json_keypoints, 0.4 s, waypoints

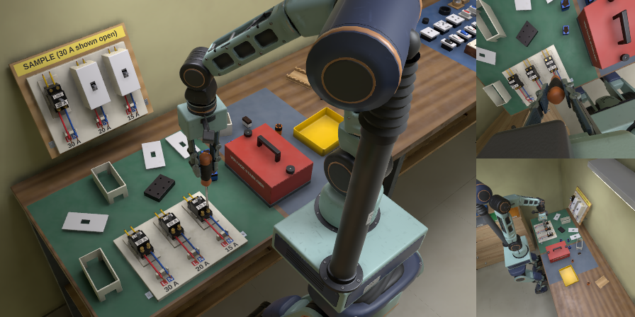R 320 190 1024, 0 0 -100, -19 -98 0, 32. Base. Camera -399 664 1920, 55 -44 -71, -62 -79 1
{"arm": {"points": [320.1, 189.9, 1144.4, 324.9, 215.3, 1024.4, 315.1, 164.4, 1024.5]}, "base": [0.0, 0.0, 0.000]}

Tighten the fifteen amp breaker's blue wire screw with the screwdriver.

{"arm": {"points": [319.8, 186.1, 1144.3, 312.4, 192.4, 1024.3, 326.2, 177.9, 1024.4]}}
